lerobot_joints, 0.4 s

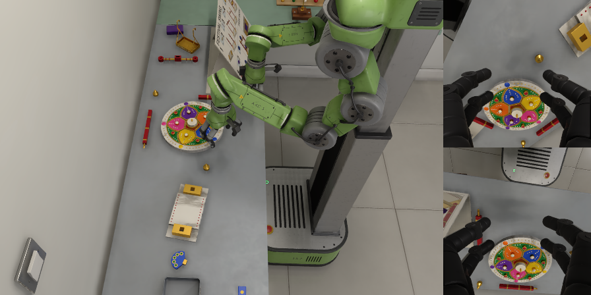R joints -31 -49 43 111 133 129 65, 261 -94 151, 4 1 -100, -16 99 1, 70, tips 19 -43 145, 18 43 145, -18 43 145, -18 -43 145. L joints -19 -30 44 95 52 -136 -74, 365 96 151, 3 -3 -100, 81 59 1, 70, tips 19 43 145, 18 -43 145, -18 -43 145, -18 43 145. Torso joints 831. Base. Camera 331 933 1269, 2 -58 -82, -100 -4 0
{"right_j1.pos": -30.7, "right_j2.pos": -48.9, "right_j3.pos": 43.3, "right_j4.pos": 111.0, "right_j5.pos": 133.0, "right_j6.pos": 128.9, "right_j7.pos": 65.0, "right_grip.pos": 56, "right_thumb_x.pos": 18.7, "right_thumb_y.pos": -43.3, "right_thumb_z.pos": 144.8, "right_index_x.pos": 18.4, "right_index_y.pos": 43.0, "right_index_z.pos": 144.9, "right_middle_x.pos": -18.4, "right_middle_y.pos": 42.8, "right_middle_z.pos": 145.4, "right_ring_x.pos": -18.4, "right_ring_y.pos": -43.0, "right_ring_z.pos": 144.9, "left_j1.pos": -18.7, "left_j2.pos": -30.0, "left_j3.pos": 44.5, "left_j4.pos": 94.6, "left_j5.pos": 52.2, "left_j6.pos": -136.1, "left_j7.pos": -73.7, "left_grip.pos": 55, "left_thumb_x.pos": 18.6, "left_thumb_y.pos": 42.5, "left_thumb_z.pos": 145.1, "left_index_x.pos": 18.4, "left_index_y.pos": -43.3, "left_index_z.pos": 145.4, "left_middle_x.pos": -18.4, "left_middle_y.pos": -43.1, "left_middle_z.pos": 145.2, "left_ring_x.pos": -18.4, "left_ring_y.pos": 43.0, "left_ring_z.pos": 145.4, "t1.pos": 830.7, "forward.pos": 0.0, "left.pos": 0.0, "turn_left.pos": 0.0}

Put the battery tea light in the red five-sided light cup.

{"done": true}
